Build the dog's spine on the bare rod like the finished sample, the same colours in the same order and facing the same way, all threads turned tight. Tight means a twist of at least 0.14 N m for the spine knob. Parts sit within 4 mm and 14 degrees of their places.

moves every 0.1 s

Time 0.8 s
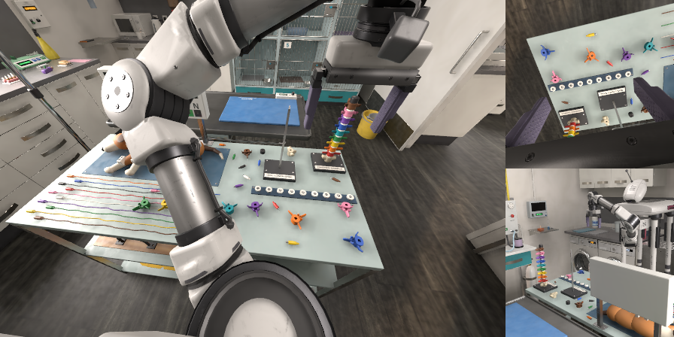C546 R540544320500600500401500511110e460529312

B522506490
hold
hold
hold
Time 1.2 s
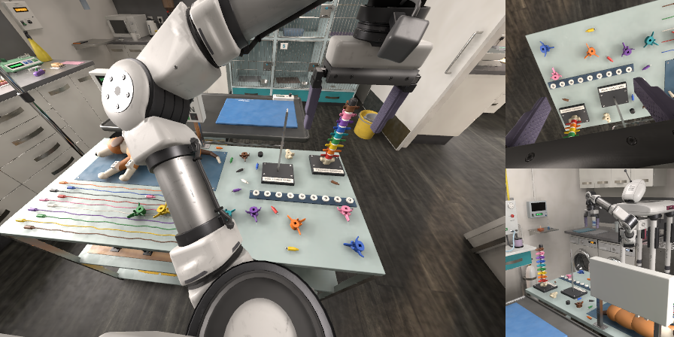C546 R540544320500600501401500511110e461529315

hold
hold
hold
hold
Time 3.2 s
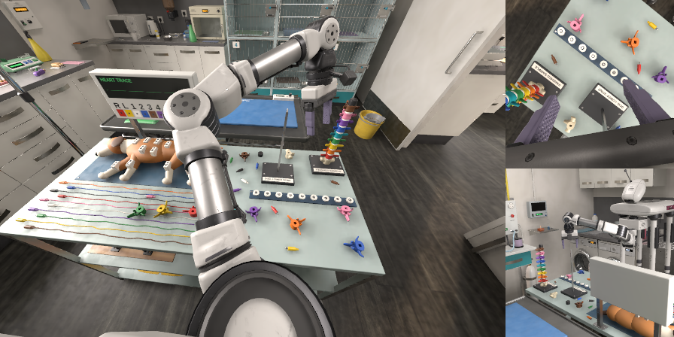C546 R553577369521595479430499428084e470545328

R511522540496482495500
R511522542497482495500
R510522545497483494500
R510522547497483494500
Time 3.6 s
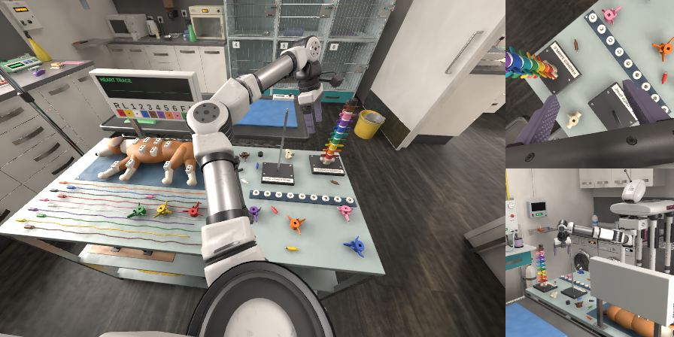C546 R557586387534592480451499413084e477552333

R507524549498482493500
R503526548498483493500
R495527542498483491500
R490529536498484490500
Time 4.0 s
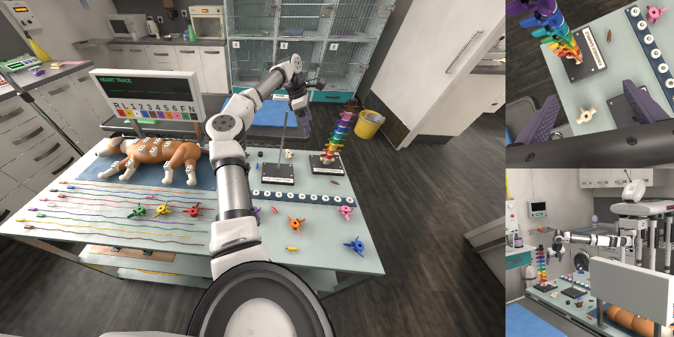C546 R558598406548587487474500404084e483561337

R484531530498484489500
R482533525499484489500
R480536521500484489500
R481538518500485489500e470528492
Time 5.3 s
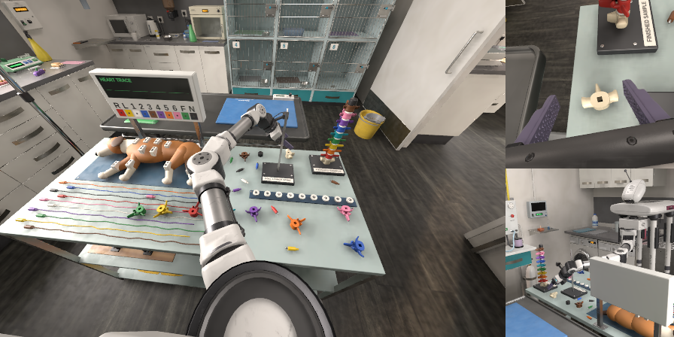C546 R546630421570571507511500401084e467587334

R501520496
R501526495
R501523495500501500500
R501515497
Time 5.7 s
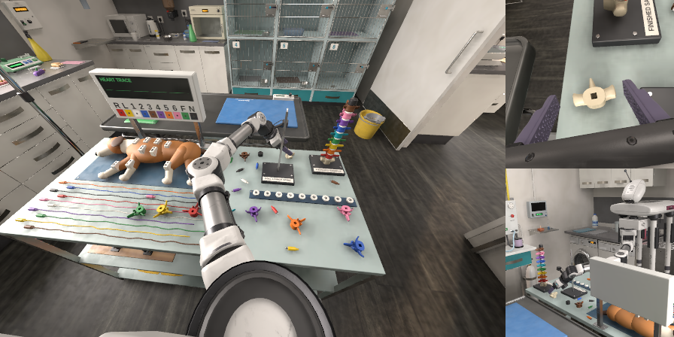C546 R546640419570571507510500400084e466592333

hold
hold
hold
R504509500500499500500
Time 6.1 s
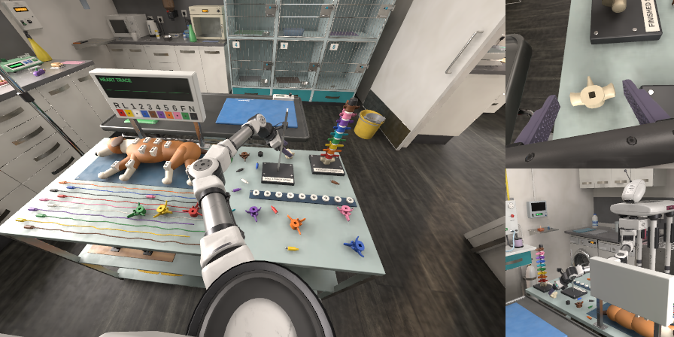C546 R546641419570571507510500400084e466593333

R508518500500498500500
R509521500500498500500
R506516501500498500460
R503510501500499500460
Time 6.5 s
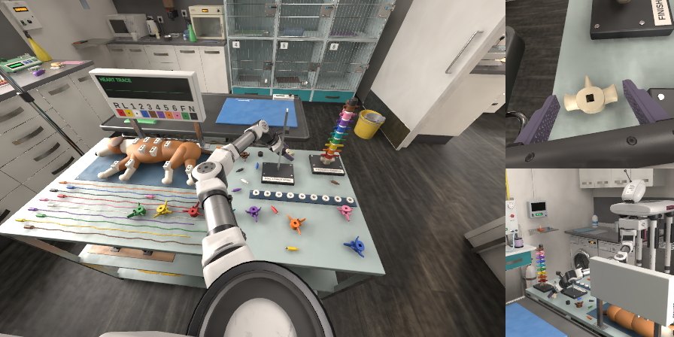C546 R549648419570571508512500401084e468596333

R502504501500500500460
hold
R500500500500500500460
R499500500500500500490
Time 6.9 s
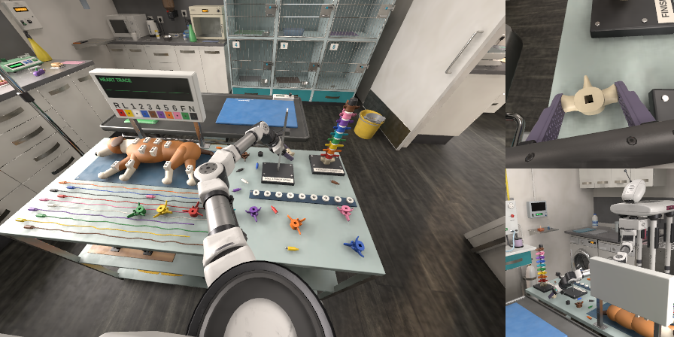C546 R550649419570571508512500401065e469597333

R499500500500500500490
R500500500500500500490
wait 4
R500489500
R499477500500499500500
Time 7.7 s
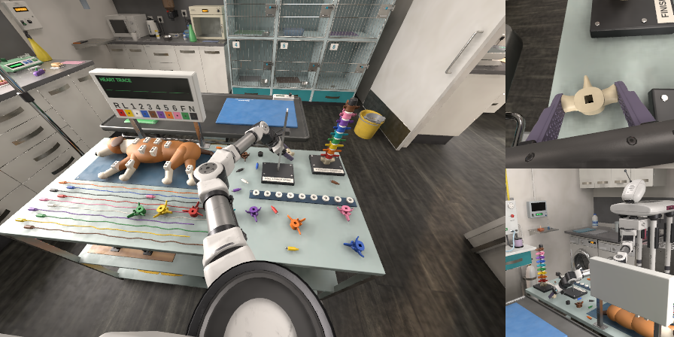C546 R550648419570571508512500401065e469596333

R497462502500496501500
R496454505500493501500
R492450509500487501500
R489453510500483501500
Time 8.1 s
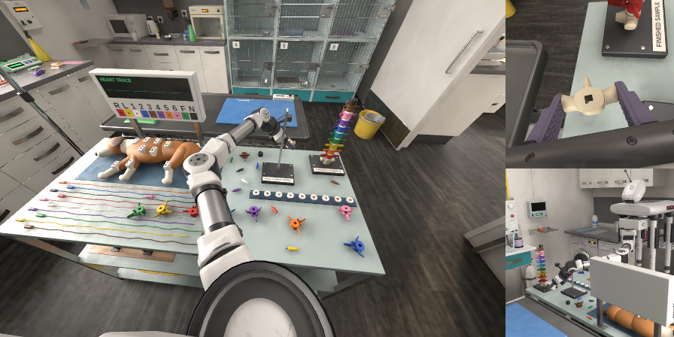C546 R548630421568572516523500403065e463586332

R487457510499481501500
R487460509499480501500
R487460508500480501500
R486457505500480501500
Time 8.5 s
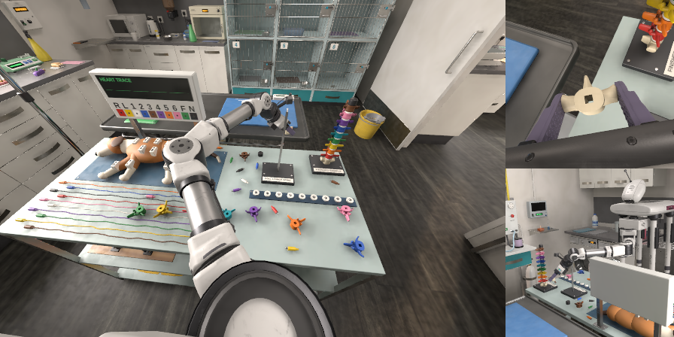C546 R543612425560573534550500413065e457571329

R486451501499480501500
R487447497499480500500e495446483
R491446492500480500500e498446481
R494447488500480500500e498458482
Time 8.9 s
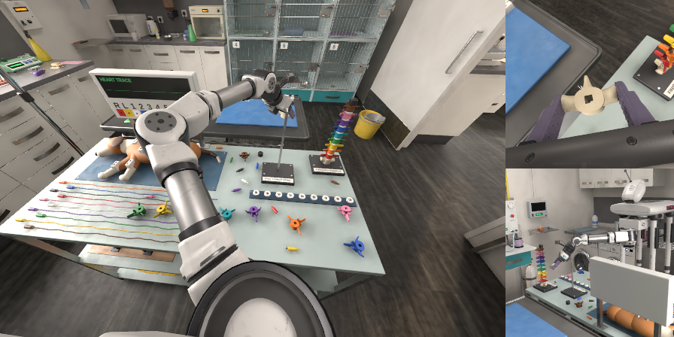C546 R537591424547573550573500431065e455549322

R501452483500480500500e499471486
R506458479500480500500e500480490
R513464475501480500500e504486495
R517469473501480500500e507492500
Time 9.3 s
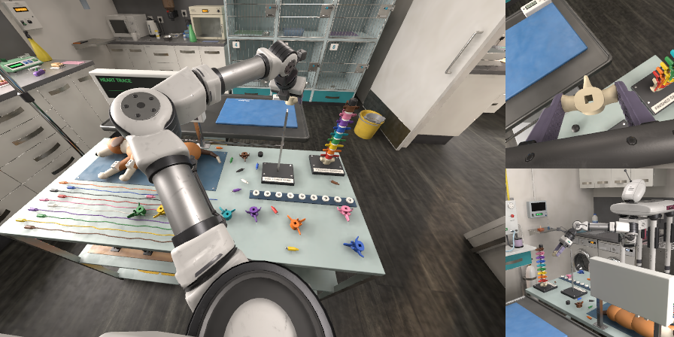C546 R539573415531573562589501455065e455540318

R518476470501480499500e509498504
R516481467501481499500e510502508
R508487467501483500500e506507508
R499492470501487500500e500511506
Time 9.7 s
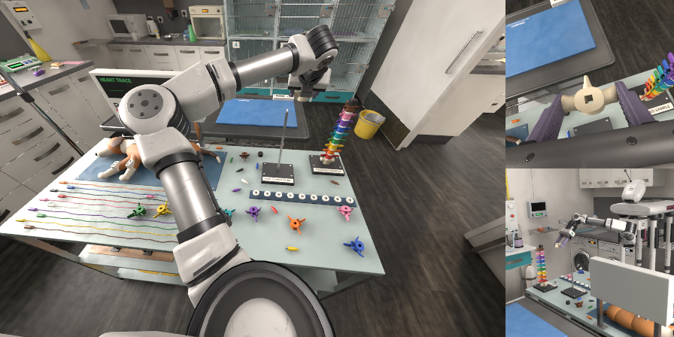C546 R545564402514571569598500480065e458540320

R489498476500492500500e492516503
R483501483499495500500e487518501
R487502491e490513500
R495501497
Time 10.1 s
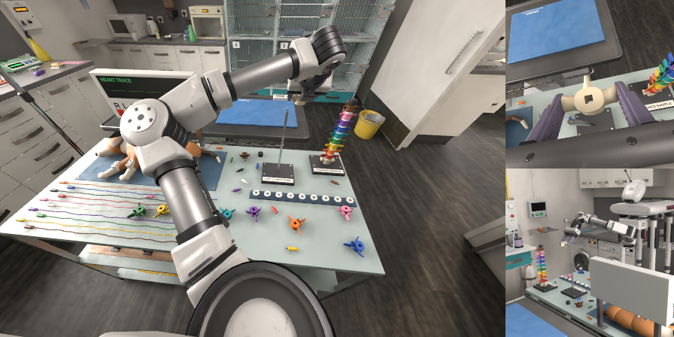C546 R541563394508571570599500488065e454546321

hold
hold
R486501497500499500500
R474502493500498500500
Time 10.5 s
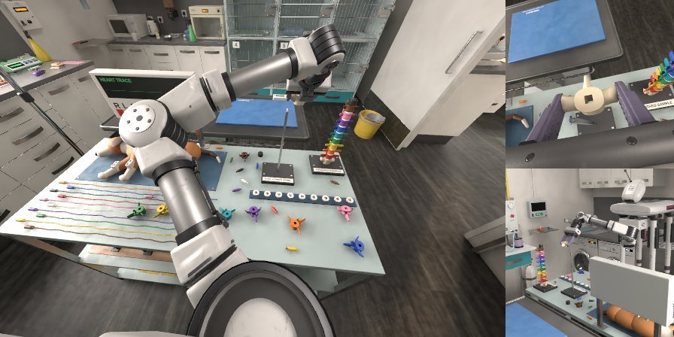C546 R538563394507571570599500489065e453546320

R474502493
R483502495500499500500
R492506498
R497509500
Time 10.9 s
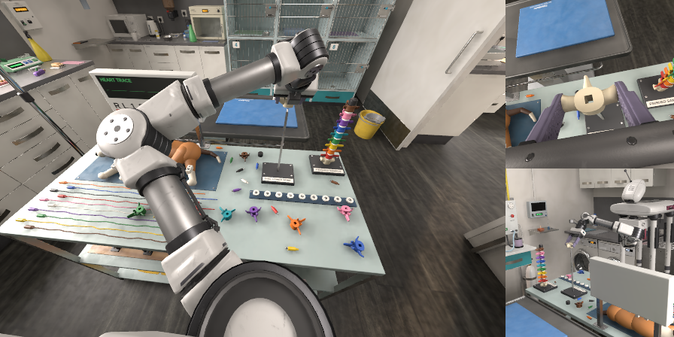C546 R530565392506571570600500491065e446548316

R500511500
R500512500
R500516500
R500521500
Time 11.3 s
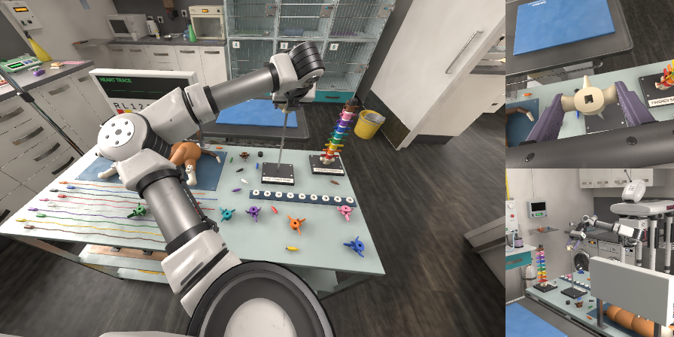C546 R530570392506571570600500491065e445550316

R500532500
R500542501
R499550501
R499554501
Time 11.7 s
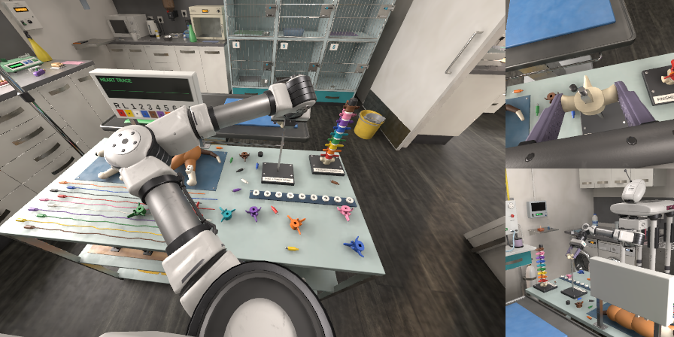C546 R530586392507571570600500491065e443558317

R499556501
R499556501
R499555501
R499555501
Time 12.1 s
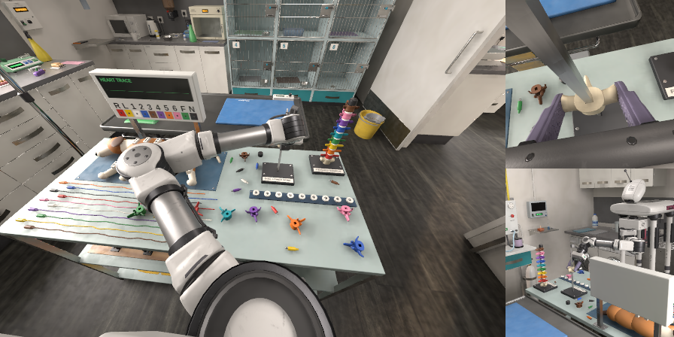C546 R530609392507571570600500490065e441570318

R499556501
R499555501
R499553501
R499548501
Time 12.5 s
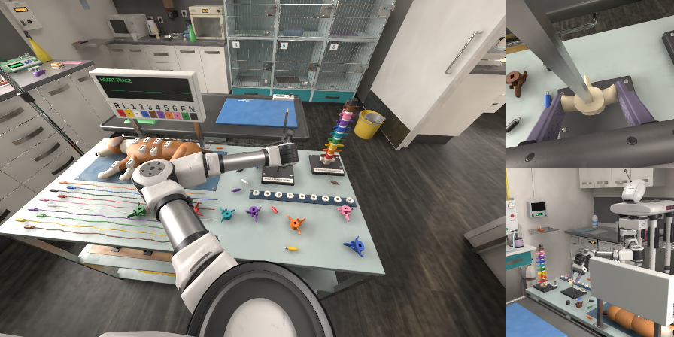C546 R530632391507571570600500490065e441583318

R499537501e504519501
R499525501e503510501
R499515501
R499509501500499500500
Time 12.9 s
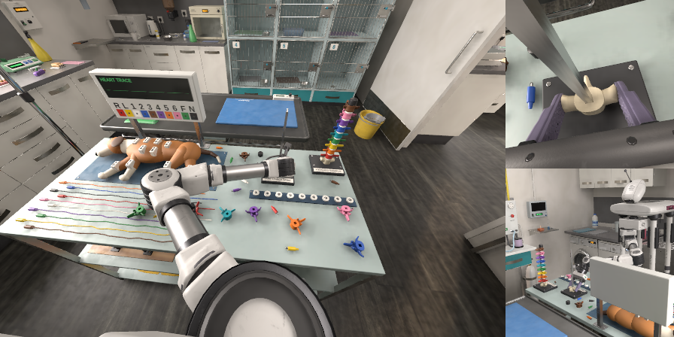C546 R530644391507571570600500490065e442589318

R499504501
hold
hold
R500501501500500500500
hold
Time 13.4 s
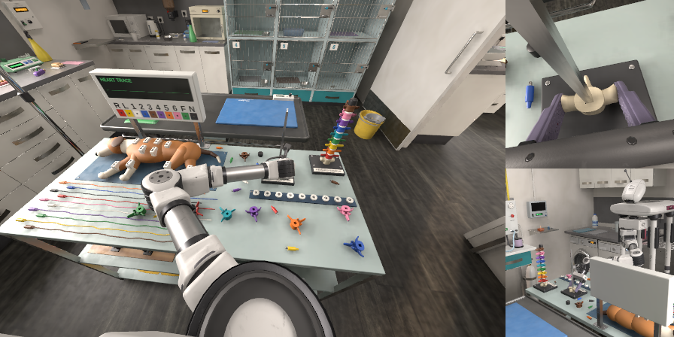C546 R531644392507570571600499491065e442590318

hold
hold
R500500500500500500500
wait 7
R500500500500500500518
R500501500
R499503501499500501500
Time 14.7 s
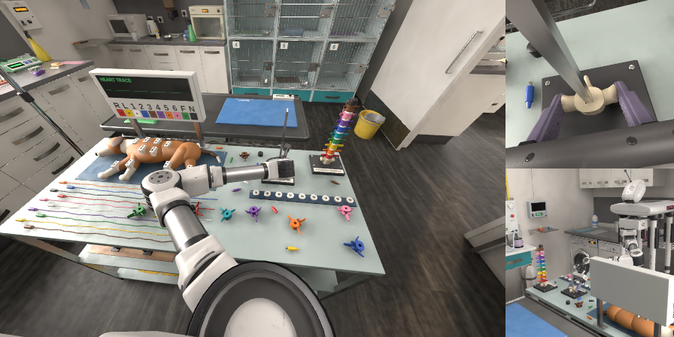C546 R531644391507570571600499491065e442590318

hold
hold
hold
hold
hold
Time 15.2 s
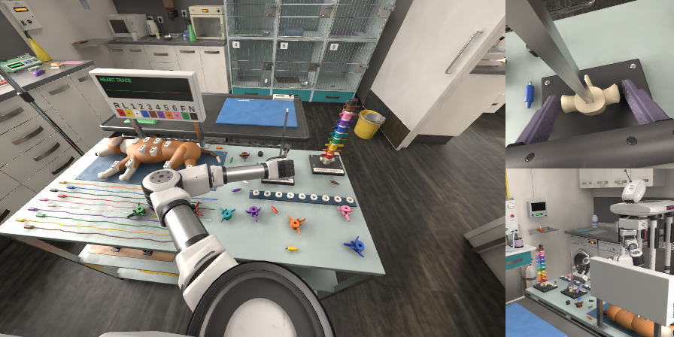C546 R530645392506571571600500491083e442590318

R500493492
R498484484
R494477476500502500500
R490477471499504500500
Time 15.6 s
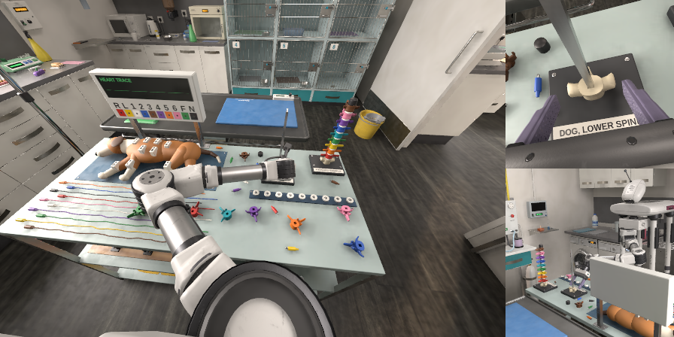C546 R529638384508571570599500489083e439587316

R484484473499507500500
R479495478499509500460e470486468
R476504483500511500460e470491463
R477508484500512500460
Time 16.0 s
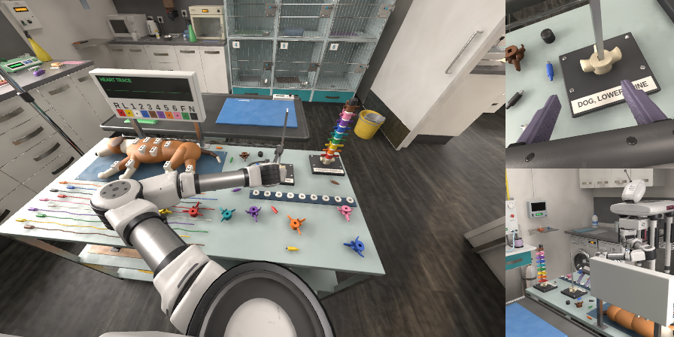C546 R520637375517571568597500476073e428582303

R478503478500513500460
R477496470500514500472
R474489466501516500500e475468442
R473489466500517500500e480455440
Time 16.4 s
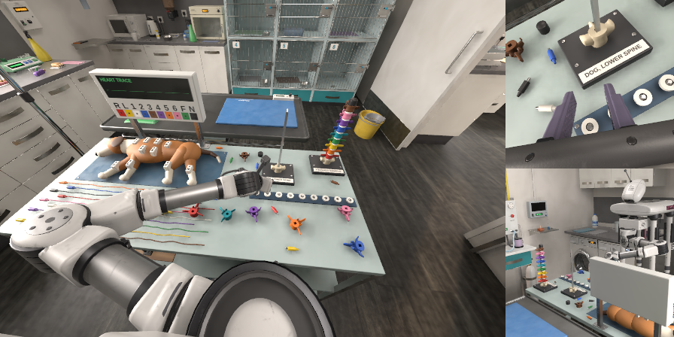C546 R509634363531570564589501455038e416575283

R477496472499515500500e490460452
R484505481499512499500e497472470
R493514493500508499500e499492489
R498518500500504500500
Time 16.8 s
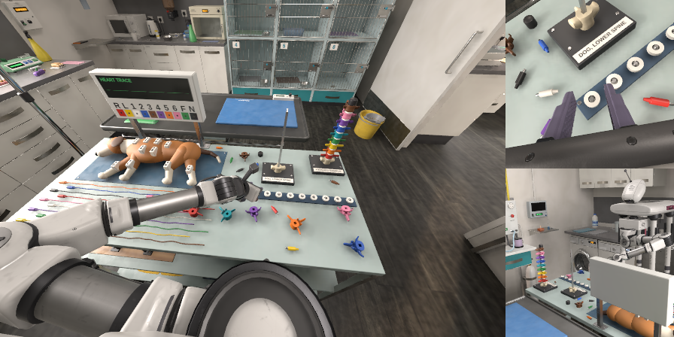C546 R504637356541570558582500442038e413563268

R501513501
hold
R500501500
hold
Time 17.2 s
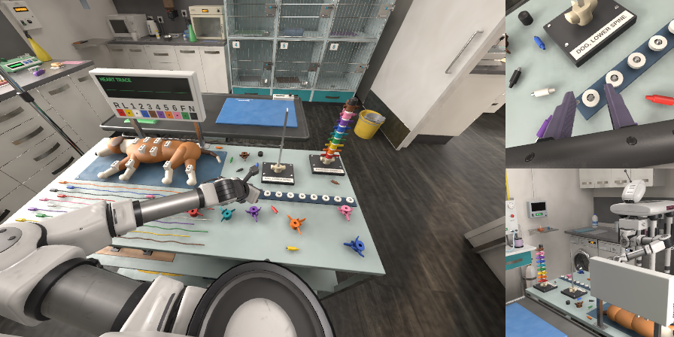C546 R504639357541571558581500442038e413566269

R500502501
R501508503
R501515505
R501516506
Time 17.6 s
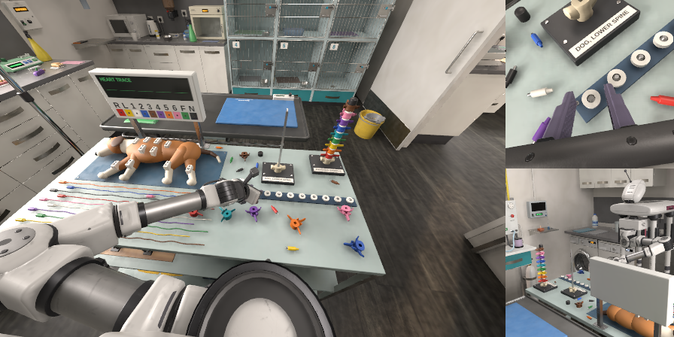C546 R504643358541571557581500442038e413570271

R502514505500500500462
R501508503
R500504501
hold
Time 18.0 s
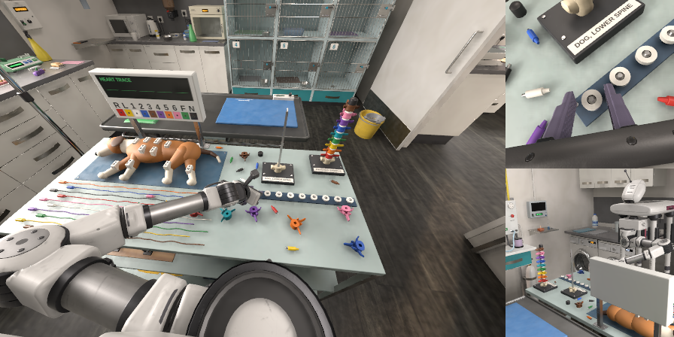C546 R505646359541571558581500442031e413574272

hold
hold
hold
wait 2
R500490500
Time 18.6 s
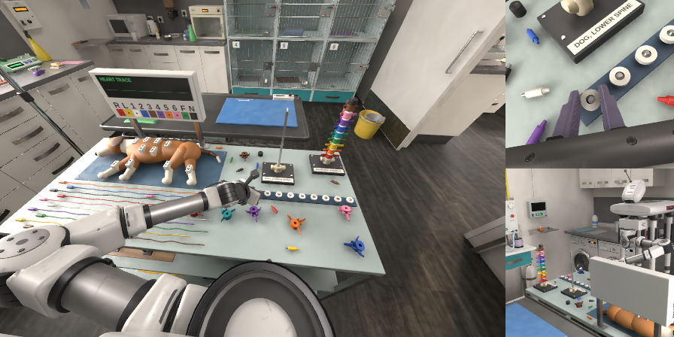C546 R505646359541571557581500442025e413574272

R500479500e502474500
R500466502
R501457504
R502450509e510452497
